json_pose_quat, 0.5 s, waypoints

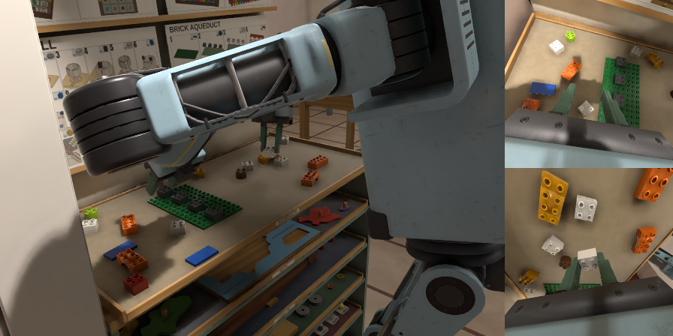R 445 -199 888, -6 33 -94, -98 -19 0, 31. L 491 199 929, 63 -14 -76, -21 -98 1, 47. Base. Camera -129 801 1305, 50 -78 -38, -85 -52 -5
{"right": {"position": [0.445, -0.199, 0.888], "rotation": [0.107, -0.761, 0.626, 0.130], "gripper": 0.031}, "left": {"position": [0.491, 0.199, 0.929], "rotation": [0.038, 0.934, -0.096, 0.342], "gripper": 0.047}, "base": [0.000, 0.000, 0.000]}

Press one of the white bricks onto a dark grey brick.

{"right": {"position": [0.477, -0.005, 0.893], "rotation": [0.128, -0.660, 0.731, 0.117], "gripper": 0.000}, "left": {"position": [0.491, 0.221, 0.936], "rotation": [0.037, 0.934, -0.096, 0.341]}}
